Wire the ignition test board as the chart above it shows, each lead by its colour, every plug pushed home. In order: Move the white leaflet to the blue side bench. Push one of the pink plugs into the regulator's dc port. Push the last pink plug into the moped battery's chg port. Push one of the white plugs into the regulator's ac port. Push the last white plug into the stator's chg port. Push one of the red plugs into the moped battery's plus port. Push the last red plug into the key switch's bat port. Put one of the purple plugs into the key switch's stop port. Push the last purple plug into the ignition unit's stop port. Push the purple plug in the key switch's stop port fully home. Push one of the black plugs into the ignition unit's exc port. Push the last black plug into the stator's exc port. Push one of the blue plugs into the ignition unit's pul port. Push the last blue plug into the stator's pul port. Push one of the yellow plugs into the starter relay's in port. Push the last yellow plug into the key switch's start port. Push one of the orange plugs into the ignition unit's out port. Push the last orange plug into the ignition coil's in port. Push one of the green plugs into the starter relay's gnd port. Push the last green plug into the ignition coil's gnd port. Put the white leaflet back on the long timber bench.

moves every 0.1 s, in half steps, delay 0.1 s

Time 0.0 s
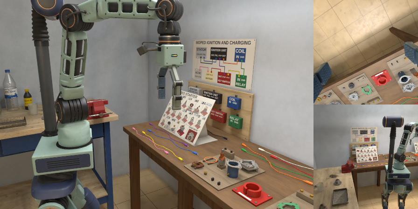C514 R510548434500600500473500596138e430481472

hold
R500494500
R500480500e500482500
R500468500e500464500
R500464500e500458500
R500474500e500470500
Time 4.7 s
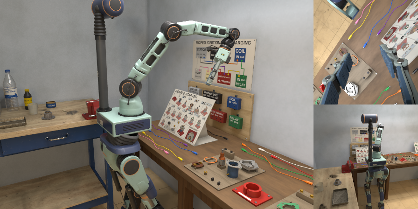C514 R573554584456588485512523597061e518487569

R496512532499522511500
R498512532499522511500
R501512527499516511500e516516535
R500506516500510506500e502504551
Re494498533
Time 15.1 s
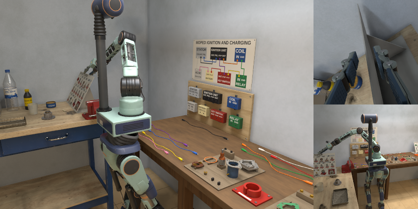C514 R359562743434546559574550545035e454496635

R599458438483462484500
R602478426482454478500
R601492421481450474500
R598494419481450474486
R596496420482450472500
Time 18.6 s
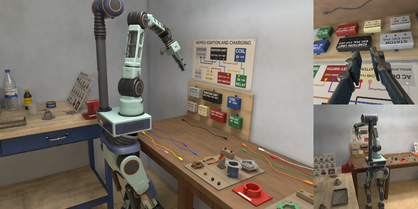C514 R546544673552585502452527584021e474473591

R505520480499512504500
R511536458499524511500
R517554433498536517500
R520570416499544521500
R521576409502546522500
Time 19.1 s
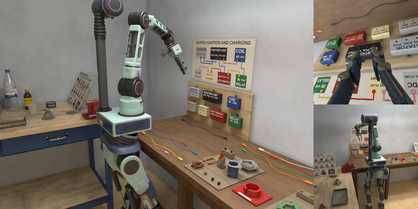C514 R548551664546589493465525590021e476473592

R520578407502548524500
R520576405504548524500
R519576404506548523500
R515574403508546523500
R510574400510546520500
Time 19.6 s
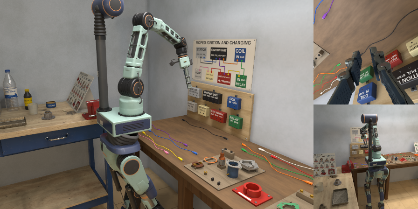C514 R553572639520596482503518598021e482474592

R497570399511542518500
R482564397511540518500
R470558398512536515500
R462556398511534511500
R457554398511532511500
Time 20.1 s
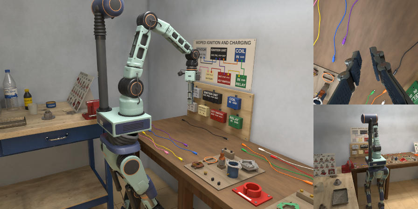C514 R551591612496599490538511592021e487474587

R456554398511530511500
R456552400511530509500
R452554399511530509500
R452552399513530509500
R451554397513532509500
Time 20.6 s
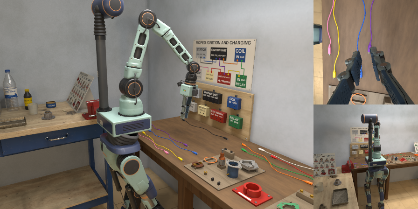C514 R539605584486599504563506578021e488473579

R454552399512530507500
R452554399514530506500
R453552403514528506500
R455548411512526505500
R464538429509520502500
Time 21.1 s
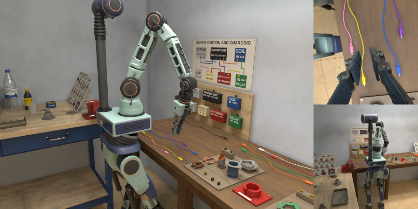C514 R526620557483596523582501557021e502478569

R474528449507514502500
R486514473502508501500
hold
R500500500
hold
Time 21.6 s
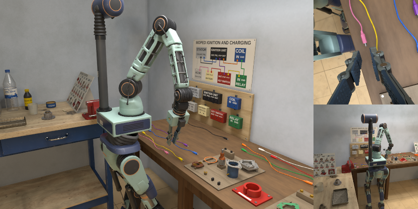C514 R521626545485594531588499547021e509483559

hold
hold
R494510510500498500500
R489524522
R482538534500496500500
